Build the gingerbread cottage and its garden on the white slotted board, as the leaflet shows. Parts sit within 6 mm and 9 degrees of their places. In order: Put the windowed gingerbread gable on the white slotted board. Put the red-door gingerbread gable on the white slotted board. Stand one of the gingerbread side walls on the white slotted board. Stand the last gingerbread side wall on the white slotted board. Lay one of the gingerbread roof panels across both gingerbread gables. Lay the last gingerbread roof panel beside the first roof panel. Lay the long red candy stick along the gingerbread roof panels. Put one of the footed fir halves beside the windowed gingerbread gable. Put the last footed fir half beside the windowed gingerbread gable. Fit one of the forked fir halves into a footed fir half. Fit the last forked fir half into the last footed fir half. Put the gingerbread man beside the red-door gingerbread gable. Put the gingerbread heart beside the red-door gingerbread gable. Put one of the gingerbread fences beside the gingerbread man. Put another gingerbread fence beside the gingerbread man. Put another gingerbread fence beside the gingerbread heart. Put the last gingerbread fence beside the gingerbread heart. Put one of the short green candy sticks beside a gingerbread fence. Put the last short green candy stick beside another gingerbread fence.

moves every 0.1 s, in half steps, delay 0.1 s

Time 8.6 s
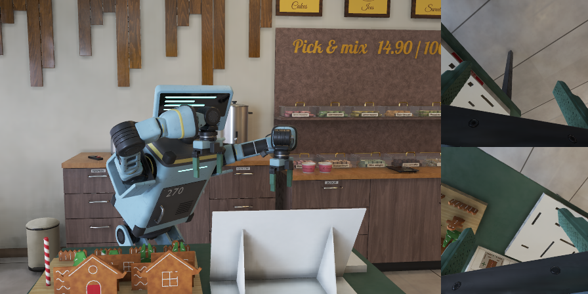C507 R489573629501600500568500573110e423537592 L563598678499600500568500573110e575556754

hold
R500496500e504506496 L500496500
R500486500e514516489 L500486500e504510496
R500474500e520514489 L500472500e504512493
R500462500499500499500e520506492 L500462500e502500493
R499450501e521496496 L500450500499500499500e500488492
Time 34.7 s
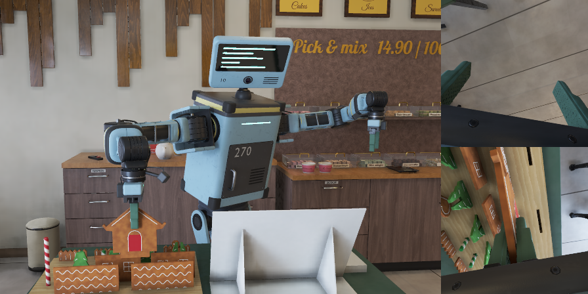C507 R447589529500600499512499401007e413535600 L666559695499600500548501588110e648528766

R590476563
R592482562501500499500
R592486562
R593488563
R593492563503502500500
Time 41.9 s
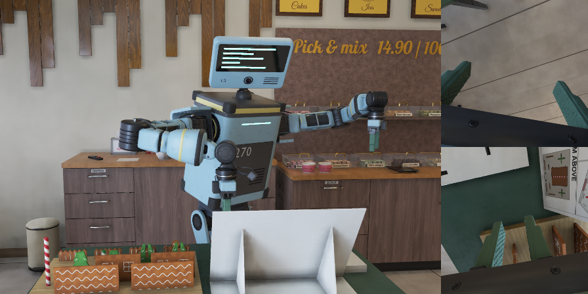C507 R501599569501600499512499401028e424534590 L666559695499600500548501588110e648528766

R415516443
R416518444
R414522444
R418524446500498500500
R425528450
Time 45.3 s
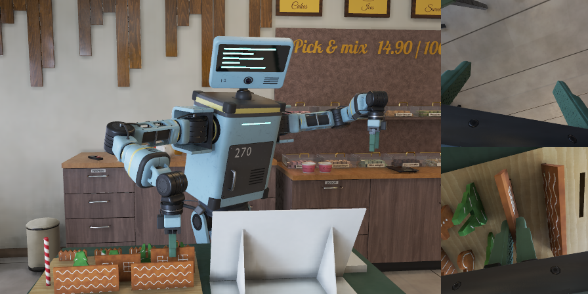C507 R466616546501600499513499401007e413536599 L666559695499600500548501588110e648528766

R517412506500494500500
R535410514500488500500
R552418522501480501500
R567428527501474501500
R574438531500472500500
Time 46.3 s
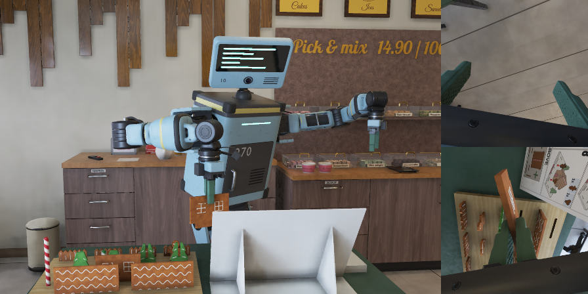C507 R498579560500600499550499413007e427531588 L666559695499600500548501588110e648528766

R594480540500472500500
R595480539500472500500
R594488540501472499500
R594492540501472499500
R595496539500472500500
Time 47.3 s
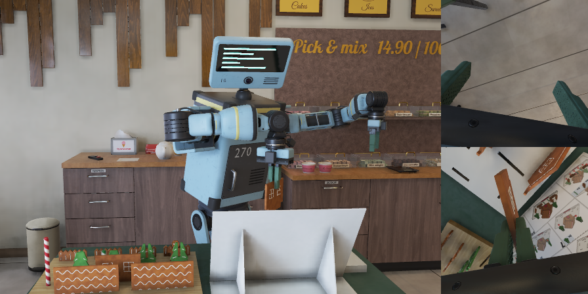C507 R550576583500600500588500452007e476525574 L666559695499600500548501588110e648528766

R592522539501470499500e595506509
R591532538500474500500
R590534536499478499500
R578540533500482500500
R562544527500490500500
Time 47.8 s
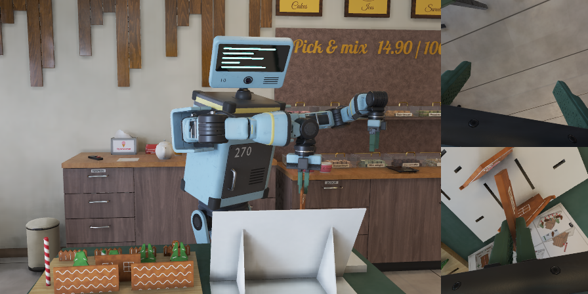C507 R575584594500600500597500475007e501529578 L666559695499600500548501588110e648528766

R534540515500496497500
R510530504
R500514500
R500504500500500500500
R500500500
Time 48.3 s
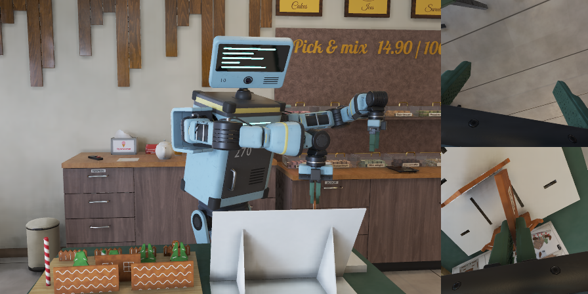C507 R582592597501600500598499478007e506532580 L666559695499600500548501588110e648528766

hold
hold
R499512499
R499528501500498500500
R499546501500494500500
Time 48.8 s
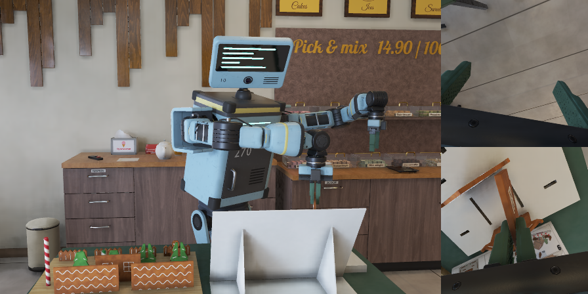C507 R582594597501600500598499478007e506534580 L666559695499600500548501588110e648528766

R500556500499488499500
R500556500500484500500
R500546500500480500500
R500538500500478500500
R500536500500478500500
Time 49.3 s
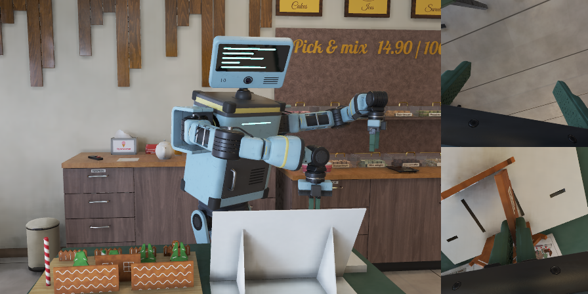C507 R582607597501600500600499493007e506541581 L666559695499600500548501588110e648528766

R500534500500478500500
R500532500500480500500
R500528500500488500500
R500520500500494500500
R500510500
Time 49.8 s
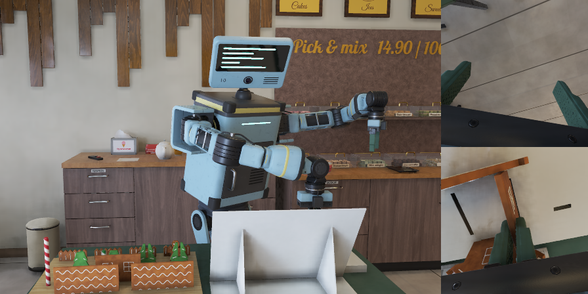C507 R582616597500600500600500509007e507545581 L666559695499600500548501588110e648528766

hold
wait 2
R500502500
R500506500
R500508500
R500506500
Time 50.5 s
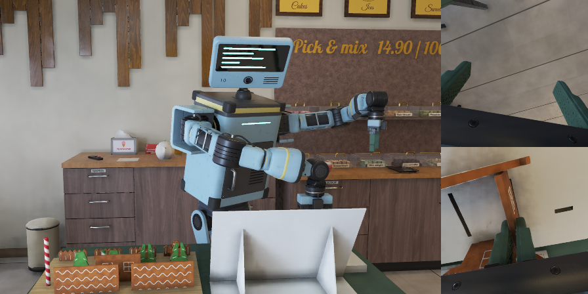C507 R582618597500600500600500509007e507546582 L666559695499600500548501588110e648528766

R500506500
R500510500
R500512500
R500510500
R500510500
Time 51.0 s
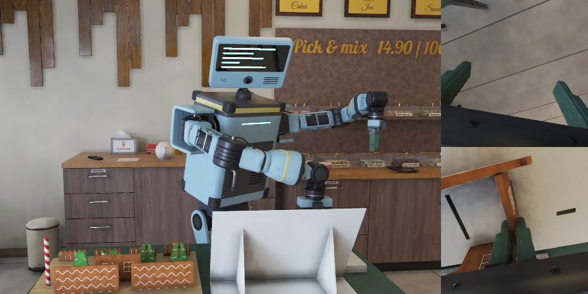C507 R582620597500600500600500509007e508547582 L666559695499600500548501588110e648528766

R500512500
R500510500499500499510
hold
hold
hold
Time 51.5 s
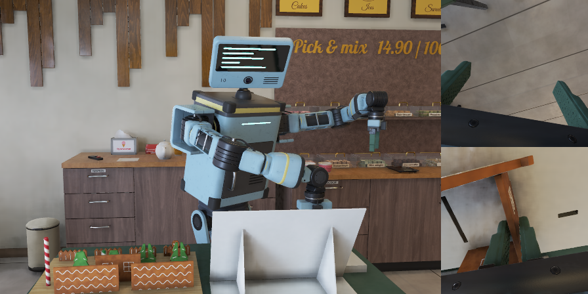C507 R582622597501600499600499509017e507548582 L666559695499600500548501588110e648528766

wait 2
R500486500
R500470500
R500452500e496468493
R493444498
R469452488501504501500
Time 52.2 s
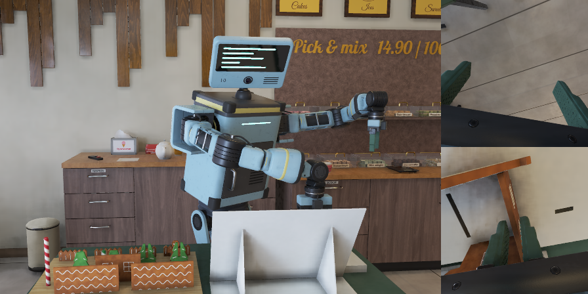C507 R582615597501600499600499510017e506543581 L666559695499600500548501588110e648528766

R441466479503508500500
R416476470500514500500
R403480465500522500512
R398486465500528500500
R398488465500532500500
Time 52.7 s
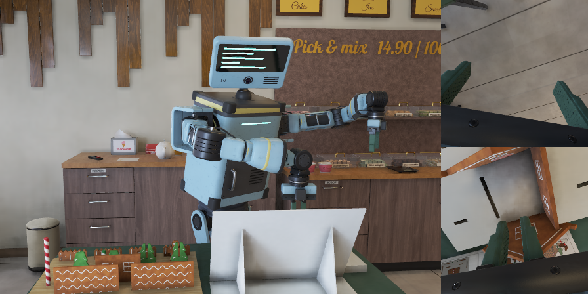C507 R562606589502600499600498496029e483538574 L666559695499600500548501588110e648528766

R396490464501532501500
R396492464501532501500e395488503
R396494464501534501500e395488512
R396496464501534501500e395494520
R396496464500532500500e397496529
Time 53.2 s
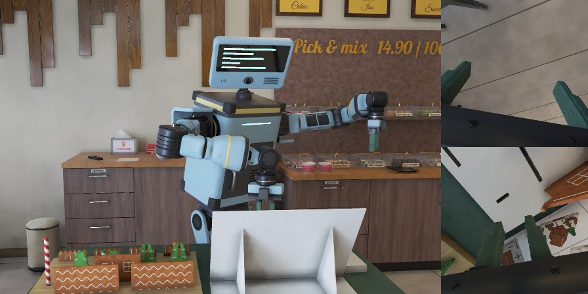C507 R533604579501600500594499465029e453536576 L666559695499600500548501588110e648528766

R395500465499532501500
R398498465500532503500
R396498464501534501500
R396498464500534500500
R396500464500532500500
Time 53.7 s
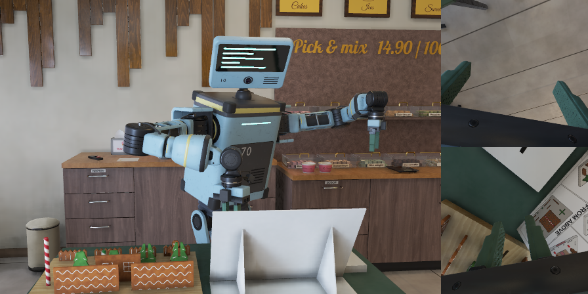C507 R504604569501600499578499437029e426536588 L666559695499600500548501588110e648528766

R396500464500532500500
R396502464501532501500
R398502462500534503500
R398502462499532501500
R396504464500532500500e458504546
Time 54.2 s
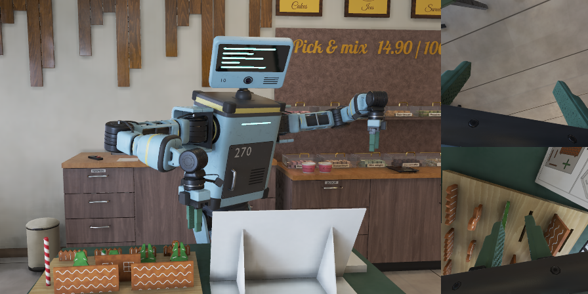C507 R476604558501600499555499416029e410535603 L666559695499600500548501588110e648528766

R396506464500534500500
R399506464500532500500
R396508464500532500500
R395510462499532501500
R399514464499528501500e490504515
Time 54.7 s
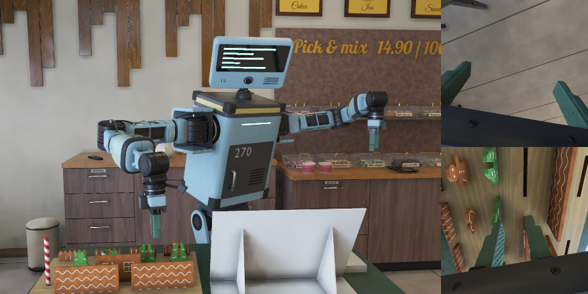C507 R447606548501600500526499403029e403535612 L666559695499600500548501588110e648529766

R407518467501520501500e496508507
R420522471500512500500
R450526482
R479524492
R494514497
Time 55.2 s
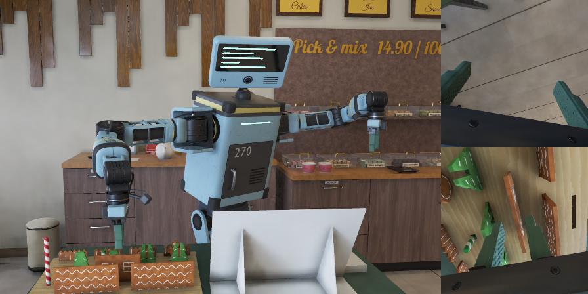C507 R426612541501600500513499401029e403536612 L666559695499600500548501588110e648528766

hold
hold
hold
R500512500
R500526500
R500536500
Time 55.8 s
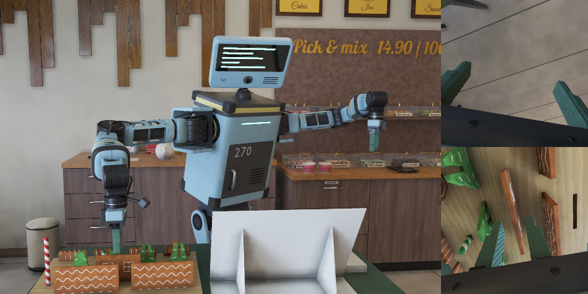C507 R426615540501600499513499401029e404536611 L666559695499600500548501588110e648528766

R500542500
R500532500
R500520500
hold
hold
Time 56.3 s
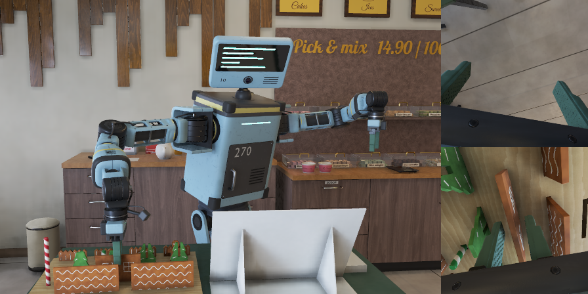C507 R426623540501600499513499401029e405536609 L666559695499600500548501588110e648528766

hold
R500500500500500500479
hold
hold
hold
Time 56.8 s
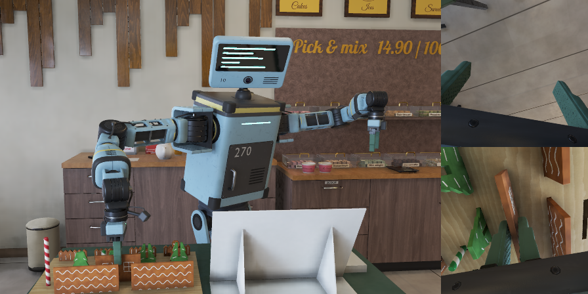C507 R426623540501600499513499401007e405536609 L666559695499600500548501588110e648528766

hold
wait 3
R500488500
R500474500
R500460500
R506446503
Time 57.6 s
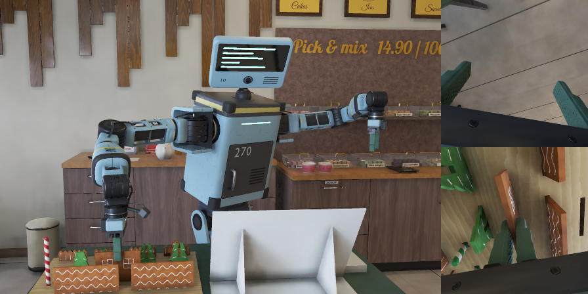C507 R426618540501600499513499401007e404536611 L666559695499600500548501588110e648528766

R524438510500498500500e488500520
R548434518500492500500e491502514
R567434527501484501500e493502513
R579434530500478500500
R581444533500476500500
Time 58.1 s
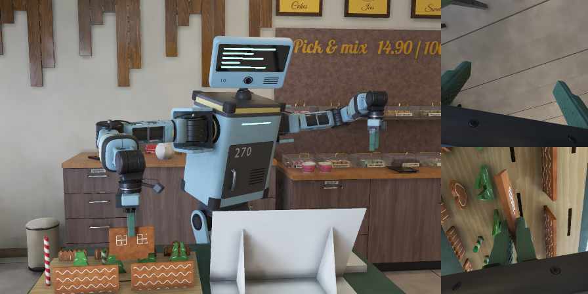C507 R440600546501600499524499403007e402536614 L666559695499600500548501588110e648528766

R585448535500472500500
R588452537503472500500
R591454538503472500500
R593458536500472500500
R594462538500472500500
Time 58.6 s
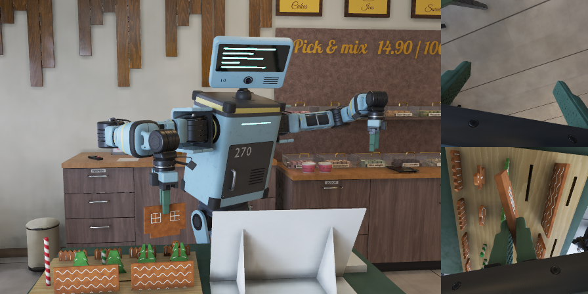C507 R464586556500600499549499413007e406534608 L666559695499600500548501588110e648528766

R592468539501472499500
R595472539501472499500
R595474539501472499500
R598478539500472500500
R598484539500472500500
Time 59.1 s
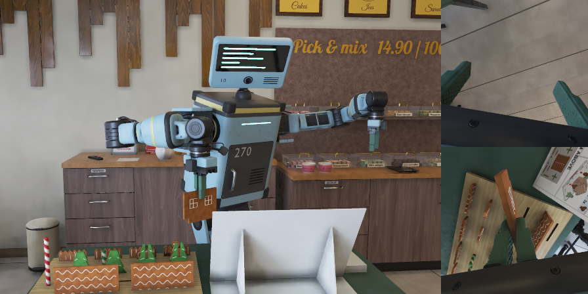C507 R491579568501600499570499429007e418533595 L666559695499600500548501588110e648528766

R601486539501472499500e571488444
R598490539501472499500
R598494539500472500500
R599502541500472500500
R598508539501472499500
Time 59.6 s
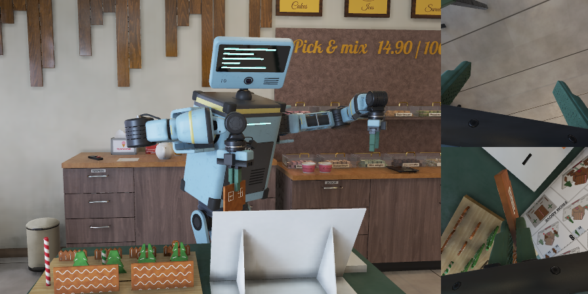C507 R518577579500600500587500450007e441530580 L666559695499600500548501588110e648529766

R598512539501472499500
R599516541500472500500e601494473
R595524539500474500500e601498481
R591532538499478499500e596506488
R581542533500484497500
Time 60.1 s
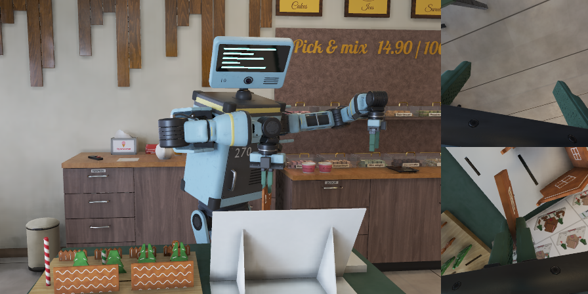C507 R545582590500600500596500473007e469530574 L666559695499600500548501588110e648528766

R567544527501490499500
R539540515
R514530506
R500516500
hold
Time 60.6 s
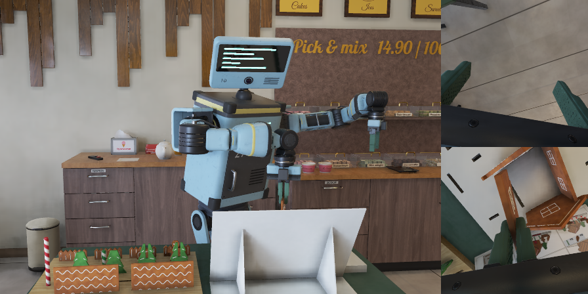C507 R555591594501600500597499478007e479535574 L666559695499600500548501588110e648529766

hold
R500500500
R500502500
R500512500500498500500
R500528500
R500546500500494500500
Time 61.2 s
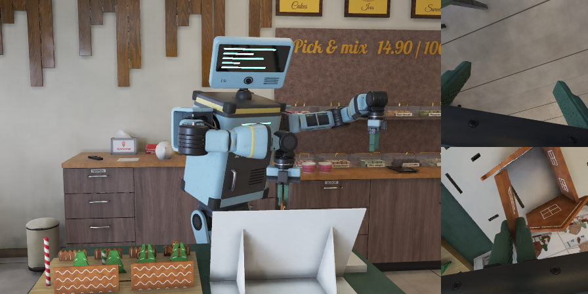C507 R554595594501600500598499478007e479536574 L666559695499600500548501588110e648529766

R500558500499488499500
R500554500499484499500
R500546500500480500500
R500538500500478500500
R500536500500478500500
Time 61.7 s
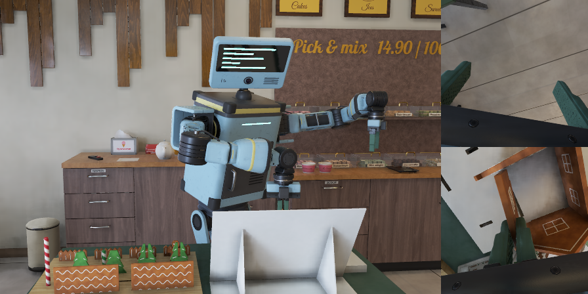C507 R555608594501600500600499494007e480543574 L666559695499600500548501588110e648529766

R500534500500478500500
R501532501500480500500
R500526500500486500500e504504502
R500520500
R500510500
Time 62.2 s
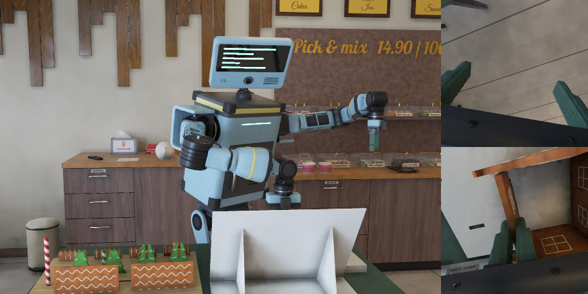C507 R555616594501600500600499509007e481546574 L666559695499600500548501588110e648528766

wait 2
R500500500
R500502500
R500506500
R500506500
R500506500
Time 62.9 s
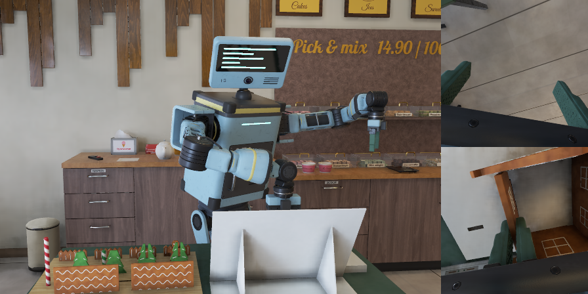C507 R555618594501600500600499509007e481546575 L666559695499600500548501588110e648528766

R500508500
R500510500
R499510499
R499510499
R500512500
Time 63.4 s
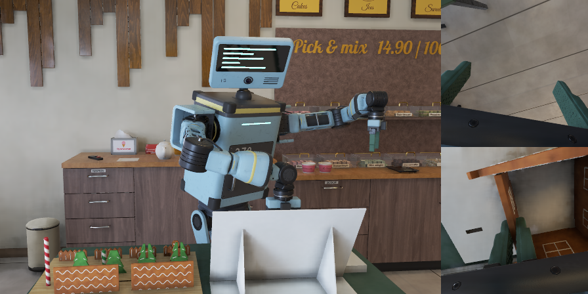C507 R555620594501600500600499509007e481548575 L666559695499600500548501588110e648528766

R500512500
R500510500500498500509
hold
R500502500500500500500
R500500500
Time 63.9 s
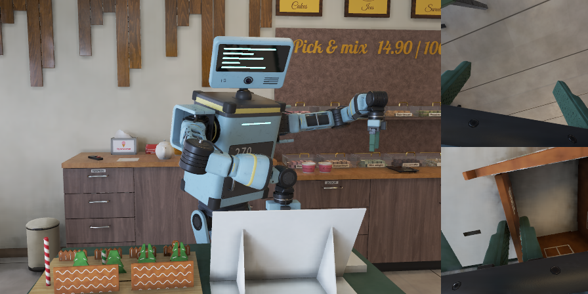C507 R555623594501600500600499510016e481549575 L666559695499600500548501588110e648528766

hold
hold
R500486500
R500472500
R499452499
R493436496500502500500
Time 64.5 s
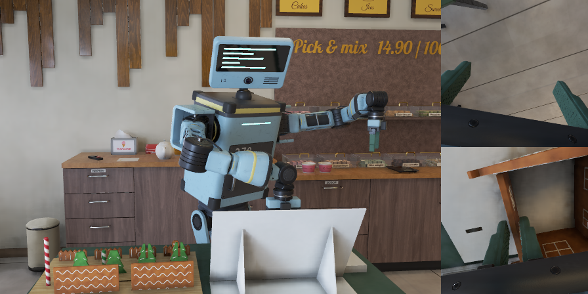C507 R554617594501600500600499510016e480546575 L666559695499600500548501588110e648528766

R476428484500508500500
R455434471500514500500
R440442460500524500500
R432450455501534501512
R430456453501536501500e422474508
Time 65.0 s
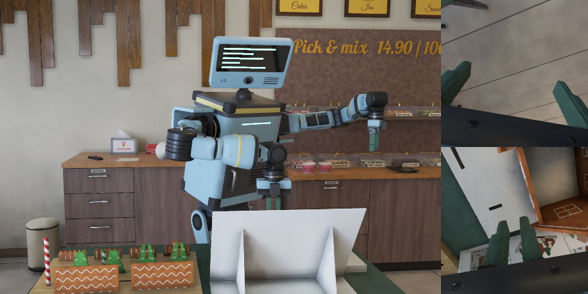C507 R542599585501600500600499491021e464538574 L666559695499600500548501588110e648528766

R428462453499536501500e423476512
R428468453499536501500
R426474452500538500500
R425478450500538500500
R425482447500536500500
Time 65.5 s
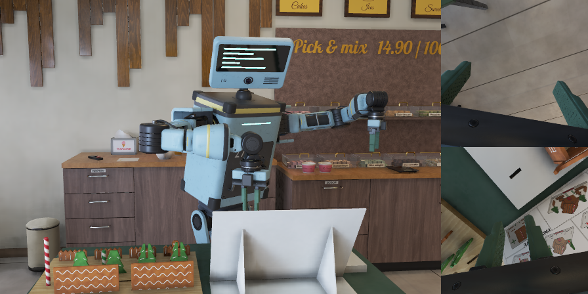C507 R522591572501600500590499457028e443534579 L666559695499600500548501588110e648528766

R422488447501536501500
R422494447501538501500
R423500449499536501500
R423504449499536501500
R423510449500536500500
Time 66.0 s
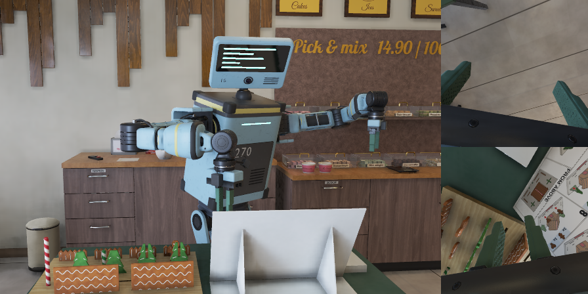C507 R500590557501600500570499428028e428534587 L666559695499600500548501588110e648528766

R425516450500536500500
R425520450499536501500
R425524450499536501500
R428530450500538500500
R429536452500538500500
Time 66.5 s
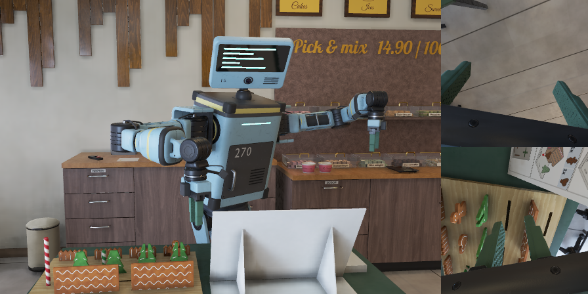C507 R479596543501600500540500408028e420535593 L666559695499600500548501588110e648528766

R430542453499536501500
R432548455499534501500
R439554459500526500500
R448556466500518500500
R468546478
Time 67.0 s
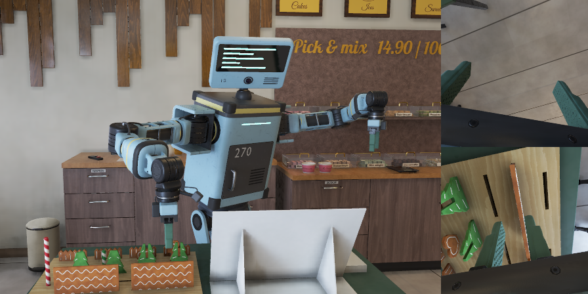C507 R462610531501600500514500401028e419537594 L666559695499600500548501588110e648528766

R486532491499502501500
R499516499
hold
hold
hold
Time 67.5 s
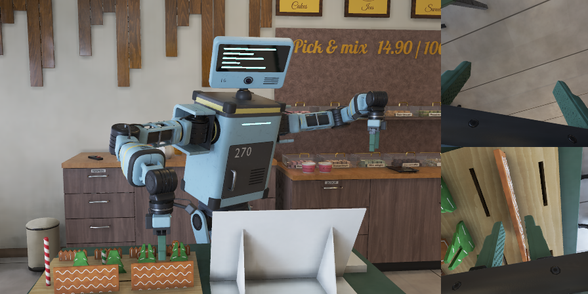C507 R460614530500600500513500401028e420538593 L666559695499600500548501588110e648528766

R500508500
R500518500
R500528500
R500530500
R499524501
R500514500
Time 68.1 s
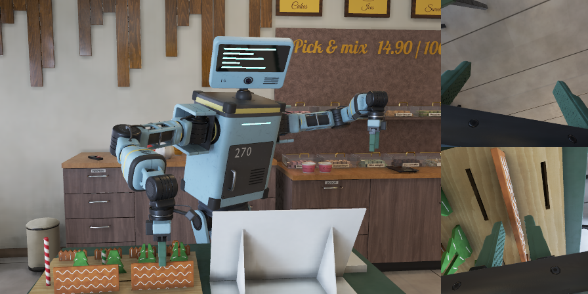C507 R460620530500600500513500401028e421539592 L666559695499600500548501588110e648529766

R501506501
hold
R500500500
R500500500499500499480
hold
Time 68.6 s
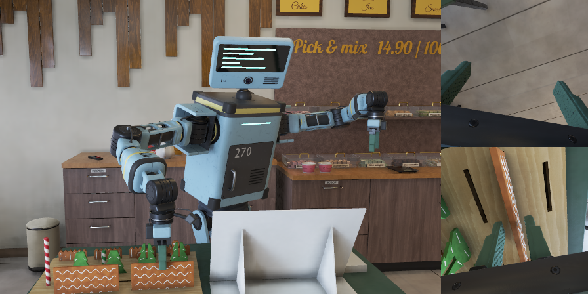C507 R461621530500600500513499401027e421539592 L666559695499600500548501588110e648528766

R500500500
hold
hold
hold
R500488500
R500476500
